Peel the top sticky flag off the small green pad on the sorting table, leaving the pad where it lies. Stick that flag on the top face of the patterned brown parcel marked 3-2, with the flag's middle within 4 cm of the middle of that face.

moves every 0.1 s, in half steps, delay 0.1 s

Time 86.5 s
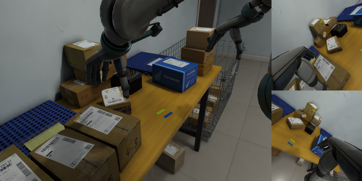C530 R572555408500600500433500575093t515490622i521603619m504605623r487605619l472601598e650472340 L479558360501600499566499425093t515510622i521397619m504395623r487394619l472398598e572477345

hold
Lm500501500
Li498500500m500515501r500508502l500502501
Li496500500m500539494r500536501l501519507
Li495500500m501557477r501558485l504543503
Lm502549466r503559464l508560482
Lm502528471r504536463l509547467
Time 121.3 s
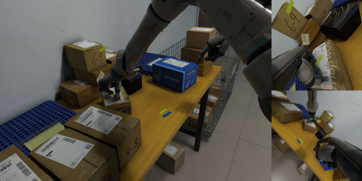C530 R571568416500600500409500541000t533578594i529610616m505529574r492526569l481529564e662492364 L466605420487598488567500426009t518472604i517433605m507464587r491468579l482467570e529498360

L494502505505500494500
L494500505504500496500
L496498504
hold
hold
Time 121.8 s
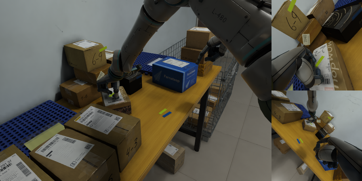C530 R571568416500600500409500541000t533578594i529610616m505529574r492526569l481529564e662492364 L464605421491599492567500426009t518472604i518432605m507464587r491468579l482467570e525499357

Li500500501
hold
L500496500
L500490500
L500482500502500498500
L502478496505500494500
L507472485507500491500
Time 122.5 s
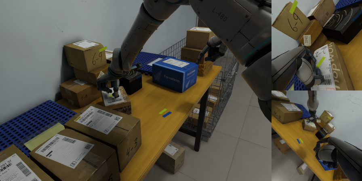C530 R571568416500600500409500541000t533578594i529610616m505529574r492526569l481529564e662492364 L464603421492599492567500426009t518472604i518432606m507464587r491468579l482467570e525497356

L512468475509500491500
L519472466509500491500
L525480460505500492500
L525488462
L519496468500500498500
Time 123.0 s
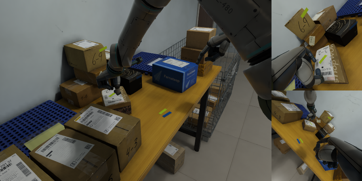C530 R571568416500600500409500541000t533578594i529610616m505529574r492526569l481529564e662493364 L469596413500600500567500426009t518472604i518432606m507464587r491468579l482467570e523486345

L511500483
hold
L500500500500500500500
hold
hold
Li500499500
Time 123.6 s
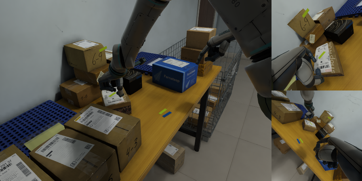C530 R571568416500600500409500541000t533578594i529610616m505529574r492526569l481529564e662492364 L471596410500600500567500426009t518472604i518432606m507464587r491468579l482467570e525485345

Lt513494503i500495502m499497506r501500500
Lt535477501i499472508m497475528r499491517l499499505
Lt545459490i503446501m495428533r494456538l491481526
Lt534447476i506442488m499404509r491416528l482444530
Lt508447469i507462483m501417482r491409499l479422507
Lt491463477i506485489r498436477l486436486
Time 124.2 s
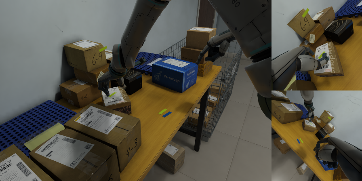C530 R571568416500600500409500541000t533578594i529610616m505529574r492526569l481529564e662492364 L471596410500600500567500426033t569425591i521373604m503380618r483405618l468431603e525485345

Lt490482488i504493493m501490492r501479488l495472485
Lt494496499i503499500m500507506r502496497l499493493
Lt495508510i503506506m500546522r501518512l500503503
Lt488515517i503519515m501592505r504568515l505534516
Lt480520516i502521515m501599468r507599483l515571504
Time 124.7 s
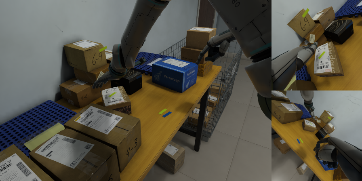C530 R571568416500600500409500541000t533578594i529610616m505529574r492526569l481529564e662492364 L471596410500600500567500426011t556403582i528368601m505385620r483377609l460388590e525485345

Lt480515509i501516511m500565456r507582456l519576476
Lt486509504i500509505m500523468r504539455l508550465
Lt493503501i500505503r502509481l508516476
Lt498502501m500502492r501502491l505502492
L500502500r500501497l501500495
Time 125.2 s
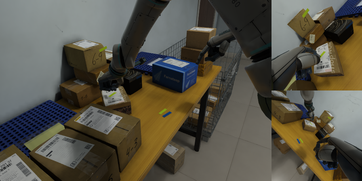C530 R571568416500600500409500541000t533578594i529610616m505529574r492526569l481529564e662492364 L471596410500600500567500426000t533420594i529389616m505470579r492473573l480471570e525485345

L504512498t500501500r500501497l502500496
L508524495i500499499r500500498
L508530495l502500498
L504530500i500501500
L500524502i500501500
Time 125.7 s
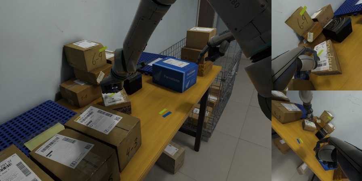C530 R571568416500600500409500541000t533578594i529610616m505529574r492526569l481529564e662492364 L473601409500600500567500426000t532421594i529389615m505471574r492474568l481471565e526488349

L500518502
L500514500
L500510500
L500506500
R500500500 Li500501501
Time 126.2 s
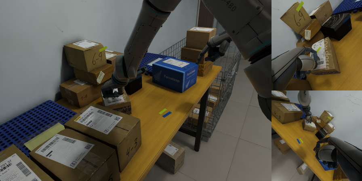C530 R571568416500600500409500541000t533578594i529610616m505529574r492526569l481529564e662492364 L473604409500600500567500426000t532421594i529389615m505471574r492474568l481471565e526490351

hold
hold
L500500500
L500496500
L502492502
L505490506
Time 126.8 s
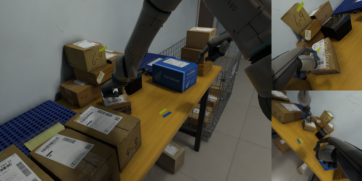C530 R571568416500600500409500541000t533578594i529610616m505529574r492526569l481529564e663492364 L473604409500600500567500426000t532421594i529390616m505471574r492474568l481471565e527489351

L511492515
L516498523
L512504519i500499500
L505510512
L502512504
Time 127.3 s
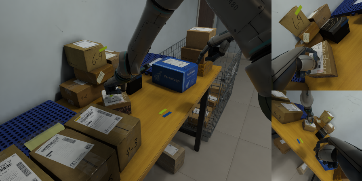C530 R571568416500600500409500541000t533578594i529610616m505529574r492526569l481529564e663492364 L475603414500600500567500426000t532421594i529390616m505471574r492474568l481471565e529490353

L502512500
Li499506502
L500506500i500501500
Li499504501
Li500501499
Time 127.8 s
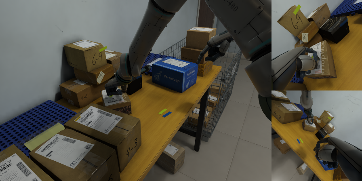C530 R571568416500600500409500541000t533578594i529610616m505529574r492526569l481529564e662492364 L476605414500600501568501426000t532421594i529389615m505471574r492474568l481471565e529491354

L500502498
L500496498
L500488498i500503501
L500476500
L500462498i500501501
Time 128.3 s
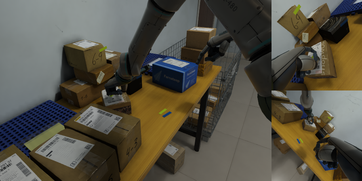C530 R571568416500600500409500541000t533578594i529610616m505529574r492526569l481529564e663492364 L476603414500600500567500426000t532421594i529391615m505471574r492474568l481471565e529489352

L501444486i500501501
L502428474i500500501
L504424459i500498500
L509430447
L513446445
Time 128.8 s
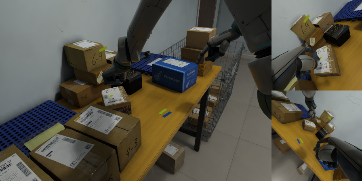C530 R571568416500600500409500541000t533578594i529610616m505529574r492526569l481529564e663492364 L476586407500600500567500426000t532421594i529390616m505471574r492474568l481471565e530476337

L514462453
L510480473
hold
hold
hold
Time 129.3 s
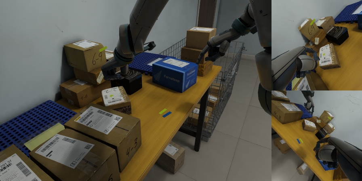C530 R571568416500600500409500541000t533578594i529610616m505529574r492526569l481529564e663492364 L479579399500600500567500426000t532421594i529389616m505471574r492474568l481471565e532472330

Lt500501500
Lt500507508i499501501m500499505r499500501
Lt497531523i496503502m500490524r499499515l500500505
Lt492552528i494506503m499466543r497479542l498491524
Lt486570519i494506502m499441540r494441550l493463540
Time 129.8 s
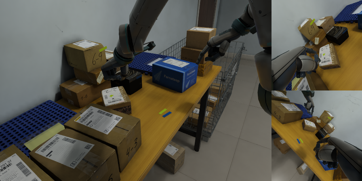C530 R571568416500600500409500541000t533578594i529610616m505529574r492526569l481529564e663492364 L479579399500600500567500426000t531440611i526391617m505466591r491474579l481471568e532472330

Lt487555507m499444523r497428532l489439530
Lt490538498m500458505r499450510l494443509
Lm500478499r501474498l499463494
Lm500489499r500489498
Ll500493496
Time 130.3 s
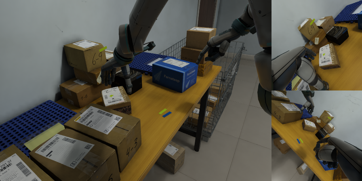C530 R571568416500600500409500541000t533578594i529610616m505529574r492526569l481529564e662492364 L479579399500600500567500426093t515509622i521396619m504397623r488398621l471403601e532472330

Ll500497498
hold
hold
hold
Ll501501501
hold
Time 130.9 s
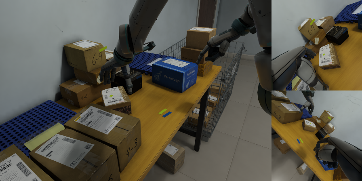C530 R571568416500600500409500541000t533578594i529610616m505529574r492526569l481529564e662492364 L479579399500600500567500426093t515510622i521396619m504395623r487395620l471399598e532472330

Ll501500500
Ll500499499
hold
hold
hold
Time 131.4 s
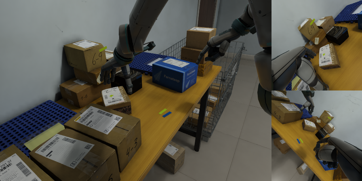C530 R571568416500600500409500541000t533578594i529610616m505529574r492526569l481529564e663492364 L479579399500600500567500426093t515510622i521396619m504395623r487395620l472398598e532472330

hold
hold
hold
hold
hold
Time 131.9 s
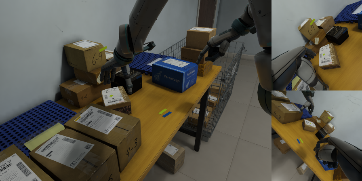C530 R571568416500600500409500541000t533578594i529610616m505529574r492526569l481529564e663492364 L479579399500600500567500426093t515510622i521396619m504395623r487395620l472398598e532472330

done
